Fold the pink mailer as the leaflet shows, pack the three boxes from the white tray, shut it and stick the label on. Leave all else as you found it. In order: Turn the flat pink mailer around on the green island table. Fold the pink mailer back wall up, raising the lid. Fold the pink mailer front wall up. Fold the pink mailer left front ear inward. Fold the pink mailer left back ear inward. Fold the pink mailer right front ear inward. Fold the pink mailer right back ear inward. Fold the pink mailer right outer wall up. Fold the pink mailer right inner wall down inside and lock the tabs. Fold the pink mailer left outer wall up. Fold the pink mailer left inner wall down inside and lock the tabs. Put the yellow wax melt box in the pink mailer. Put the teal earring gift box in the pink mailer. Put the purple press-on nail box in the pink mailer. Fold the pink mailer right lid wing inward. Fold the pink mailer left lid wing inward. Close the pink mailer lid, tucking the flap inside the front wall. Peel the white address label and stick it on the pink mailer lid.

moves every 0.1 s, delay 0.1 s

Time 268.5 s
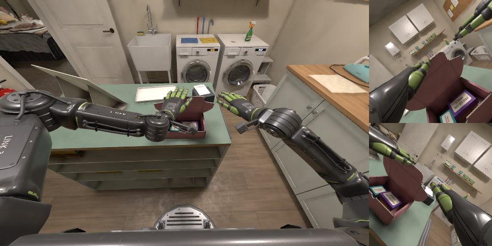C549 R548597342486592537474460588029t556604575i527643597m505653602r483644597l460623585e617593261 L496600350515581556479558421031t556396575i527354594m504347602r482355597l460377585e409558304 E499549

Rt499500500 L500527506512499497500i500504502l500499500e507526500
L500524506510500498500
L500516504508500498500i499501499l500501502
L499508501505500498500i500498498
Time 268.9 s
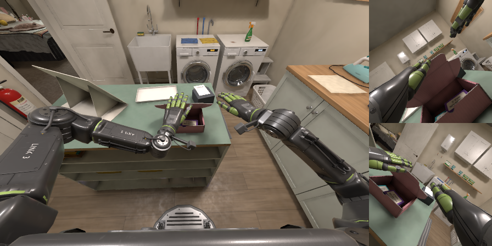C549 R548598342486592537474460588029t555604574i527643597m505653602r483644597l460623585e617593260 L497609352518569570482573434029t556396575i527359597m504347602r482355597l460375582e411568303 E499549

Li500498500l500503504
Ll500504504
Ll500504504
L499501501499500500500
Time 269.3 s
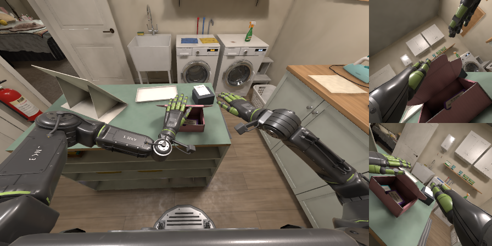C549 R548598342486592537474460588029t555604575i527643597m505653602r483644597l460623585e617593260 L497610352519566572483575436030t556396575i527356597m504347602r482355597l460378587e411570303 E499549

R500501498500498500500 Ll500500499
R501503496499496499500 Ll500499499
R504507495499492498500
R505510493498487498500 Ll500501501
